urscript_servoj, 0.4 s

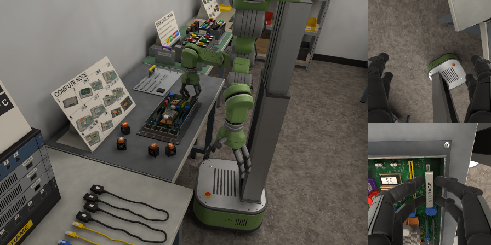R joints -42 -25 43 94 120 150 -8, 300 13 71, -5 1 -100, -98 20 5, 15, tips 19 -16 146, 18 15 146, -18 15 146, -18 -15 145. L joints 85 -15 76 55 68 -157 127, 114 607 180, 0 0 -100, 81 -58 0, 126, tips 18 74 147, 18 -74 147, -18 -74 147, -18 74 147. Torso joints 757. Base. Camera 197 1362 863, 8 -81 -58, -99 -13 4
servoj([-0.7299, -0.4366, 0.7463, 1.6426, 2.1000, 2.6245, -0.1402]) # right
rq_move(224) # right
set_thumb([0.019, -0.016, 0.146]) # right
set_index([0.018, 0.015, 0.146]) # right
set_middle([-0.018, 0.015, 0.146]) # right
set_ring([-0.018, -0.015, 0.145]) # right
servoj([1.4906, -0.2662, 1.3265, 0.9650, 1.1877, -2.7394, 2.2153]) # left
rq_move(0) # left
set_thumb([0.018, 0.074, 0.147]) # left
set_index([0.018, -0.074, 0.147]) # left
set_middle([-0.018, -0.074, 0.147]) # left
set_ring([-0.018, 0.074, 0.147]) # left
set_torso([0.757])
set_base([0.000, 0.000, 0.0000])

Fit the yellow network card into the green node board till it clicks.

servoj([-0.7276, -0.4654, 0.8155, 1.6243, 2.0514, 2.6818, -0.1904]) # right
rq_move(219) # right
set_thumb([0.018, -0.017, 0.146]) # right
set_index([0.018, 0.017, 0.146]) # right
set_middle([-0.018, 0.017, 0.147]) # right
set_ring([-0.018, -0.017, 0.146]) # right
servoj([1.4907, -0.2658, 1.3252, 0.9656, 1.1871, -2.7387, 2.2146]) # left
